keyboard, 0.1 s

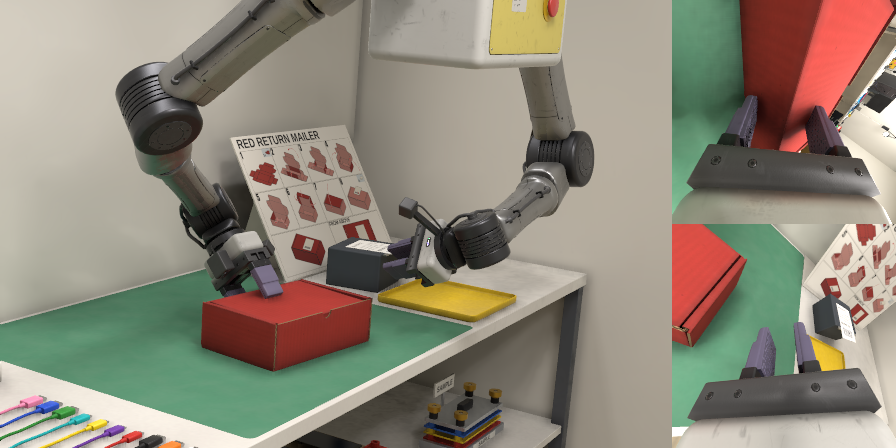R 131 427 1827, -71 38 59, 19 -70 69, 26. L -94 486 1739, 53 74 -42, 57 -68 -46, 62. Camera 546, 1 20 98, 100 -7 0

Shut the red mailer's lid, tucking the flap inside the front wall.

R> d10 f3 w24 i5 q3 l1 L> x1
